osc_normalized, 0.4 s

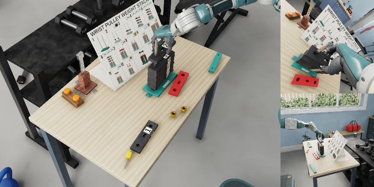R 641 -136 215, 1 -10 -100, 100 1 1, 40, tips 15 21 124, 24 76 125, 7 76 126, -10 43 55, -22 41 51. Base. Camera 112 784 1108, 38 -54 -75, -82 -58 0

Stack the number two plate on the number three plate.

[0.000, -0.002, -0.233, 0.000, 0.000, 0.000, 0.48, 0.000, 0.000, 0.000, 0.000, 0.000, 0.000, 0.000, 0.000, 0.000, 0.000, 0.000, 0.000, 0.000, 0.000, 0.000, 0.000, 0.000, 0.000]
